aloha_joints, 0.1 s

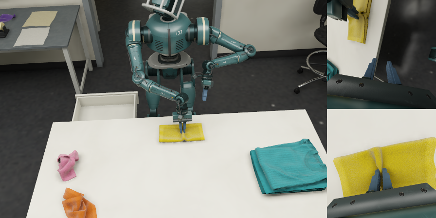R joints 64 -5 -73 56 41 -79 -124, 577 56 820, 34 0 -94, 4 -100 1, 8. L joints 24 66 -51 143 30 -74 -21, 361 205 873, 54 -14 -83, -84 -1 -55, 29. Torso joints 385. Base. Camera 1829 -28 2281, -70 -1 -71, 2 100 -4
[0.418, 1.147, -0.890, 2.503, 0.515, -1.291, -0.371, 0.26, 1.108, -0.079, -1.276, 0.974, 0.719, -1.376, -2.169, 0.07, 0.385, 0.000, 0.000, 0.000]

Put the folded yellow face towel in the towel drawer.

[0.419, 1.146, -0.889, 2.503, 0.517, -1.293, -0.372, 0.26, 1.112, -0.077, -1.273, 0.976, 0.724, -1.387, -2.169, 0.00, 0.384, 0.000, 0.000, 0.000]
